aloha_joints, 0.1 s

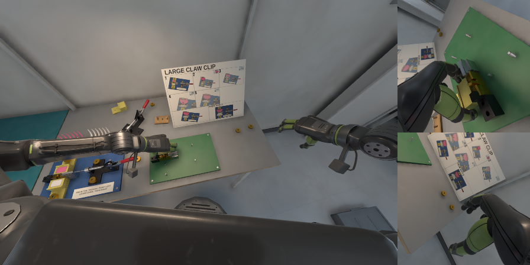R joints 56 97 -71 129 77 -29 -12, 390 -329 178, 28 -9 -96, 69 71 13, 78, tips 15 0 125, 24 93 126, 6 93 125, -10 40 66, -21 39 59. L joints 58 70 -96 125 41 -29 -6, 363 195 32, 32 10 -94, -27 96 1, 67, tips 15 -5 124, 24 -87 125, 6 -87 125, -10 -42 60, -21 -39 55. Torso joints 454. Base. Head 5 56. Camera 92 6 610, 56 5 -83, 9 -100 0
[1.010, 1.219, -1.681, 2.188, 0.720, -0.507, -0.112, 0.69, 0.015, -0.005, 0.124, 0.024, -0.087, 0.125, 0.006, -0.087, 0.125, -0.010, -0.042, 0.060, -0.021, -0.039, 0.055, 0.970, 1.696, -1.235, 2.259, 1.337, -0.511, -0.203, 0.81, 0.015, 0.000, 0.125, 0.024, 0.093, 0.126, 0.006, 0.093, 0.125, -0.010, 0.040, 0.066, -0.021, 0.039, 0.059, 0.454, 0.000, 0.000, 0.000, 0.086, 0.978]

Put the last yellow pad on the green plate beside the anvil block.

[1.029, 1.229, -1.678, 2.208, 0.745, -0.522, -0.122, 0.69, 0.015, -0.006, 0.124, 0.024, -0.087, 0.125, 0.006, -0.088, 0.125, -0.010, -0.039, 0.063, -0.021, -0.040, 0.057, 0.971, 1.670, -1.229, 2.262, 1.307, -0.528, -0.171, 0.81, 0.015, 0.001, 0.125, 0.024, 0.093, 0.126, 0.006, 0.093, 0.125, -0.010, 0.040, 0.065, -0.021, 0.039, 0.059, 0.454, 0.000, 0.000, 0.000, 0.086, 0.978]
